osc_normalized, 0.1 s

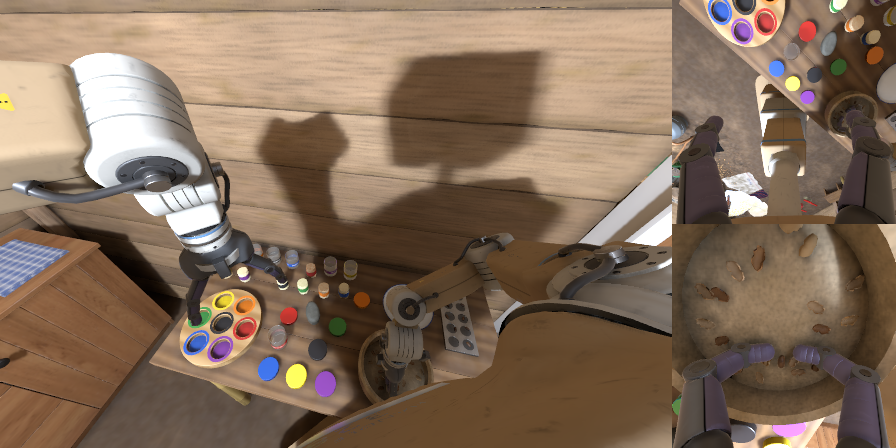R 168 -263 28, 0 0 -100, -86 51 0, 17, tips 0 -17 130, 0 16 131. L 347 -16 397, 0 0 -100, 0 -100 0, 126, tips 0 75 146, 0 -74 147. Base. Head -32 42. Camera 85 -48 754, 63 -39 -67, -53 -85 0

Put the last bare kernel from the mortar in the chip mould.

[0.012, 0.024, 0.003, 0.000, 0.000, 0.000, 0.73, 0.000, 0.000, 0.000, 0.000, 0.000, 0.000, 0.000, 0.000, 0.000, 0.000, 0.000, 0.000, -1.00, 0.000, 0.000, 0.000, 0.000, 0.000, 0.000, 0.000, 0.000, 0.000, 0.000, 0.000]
